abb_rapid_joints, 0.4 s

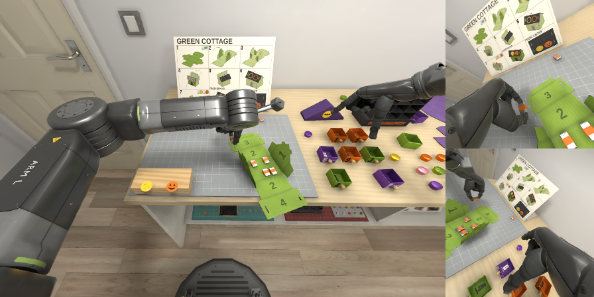R joints 86 76 -64 98 103 -72 -6, 473 -366 181, -7 13 -99, 87 49 0, 72, tips 15 -12 123, 15 106 124, 6 44 75, -10 40 66, -21 39 60. L joints 91 10 -88 95 50 -96 101, 512 -37 80, 2 -6 -100, -95 -30 0, 12, tips 15 -28 124, 15 -65 125, 7 -45 62, -10 -42 56, -22 -41 51. Torso joints 256. Base. Head 0 45. Camera 109 -3 492, 65 0 -76, 0 -100 0
T_ROB_R: MoveAbsJ [86.3,76.3,-64.4,97.6,102.8,-72.3,-5.8], vmax, fine, tool0;
T_ROB_R: g_MoveTo 72.2;
T_ROB_R: Set_thumb [14.9,-12.5,122.7];
T_ROB_R: Set_index [15.1,105.5,123.7];
T_ROB_R: Set_middle [6.3,43.8,74.7];
T_ROB_R: Set_ring [-10.1,40.2,66.1];
T_ROB_R: Set_little [-21.5,39.4,59.6];
T_ROB_L: MoveAbsJ [90.8,10.0,-87.9,95.3,49.6,-95.9,101.4], vmax, fine, tool0;
T_ROB_L: g_MoveTo 12.4;
T_ROB_L: Set_thumb [15.4,-27.7,123.9];
T_ROB_L: Set_index [15.0,-65.0,125.1];
T_ROB_L: Set_middle [6.6,-45.2,62.5];
T_ROB_L: Set_ring [-9.8,-42.1,56.1];
T_ROB_L: Set_little [-21.6,-41.4,51.2];
Set_torso [256.1];
Set_base [0.0,0.0,0.0];
Set_head [0.0,45.1];

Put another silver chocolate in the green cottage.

T_ROB_R: MoveAbsJ [86.1,76.2,-64.5,97.7,102.7,-72.0,-5.8], vmax, fine, tool0;
T_ROB_R: g_MoveTo 72.0;
T_ROB_R: Set_thumb [14.9,-12.6,123.5];
T_ROB_R: Set_index [15.1,105.7,123.8];
T_ROB_R: Set_middle [6.3,43.9,74.8];
T_ROB_R: Set_ring [-10.4,40.2,66.1];
T_ROB_R: Set_little [-21.0,39.7,59.3];
T_ROB_L: MoveAbsJ [87.4,-3.5,-89.9,89.8,47.6,-100.6,110.0], vmax, fine, tool0;
T_ROB_L: g_MoveTo 0.0;
T_ROB_L: Set_thumb [16.3,-39.1,121.0];
T_ROB_L: Set_index [16.5,-54.3,122.3];
T_ROB_L: Set_middle [6.6,-44.4,63.0];
T_ROB_L: Set_ring [-9.9,-42.0,56.2];
T_ROB_L: Set_little [-20.9,-40.6,51.8];
Set_torso [257.8];
Set_base [0.0,0.1,0.0];
Set_head [0.1,45.1];
